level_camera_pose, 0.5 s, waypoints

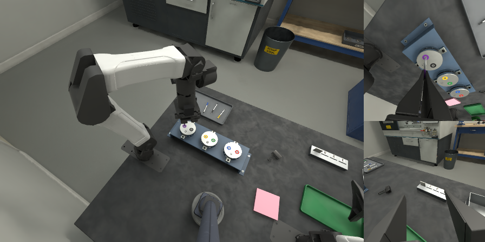R 542 505 125, -5 27 96, 99 -14 9, 75. L 10 520 364, 4 97 -25, 98 1 18, 4. Camera 633, 0 83 56, 100 0 0
R636626281495527596599486509075 L503630341504597475598501518004

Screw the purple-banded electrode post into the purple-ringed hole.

L503630341503597474599501516019
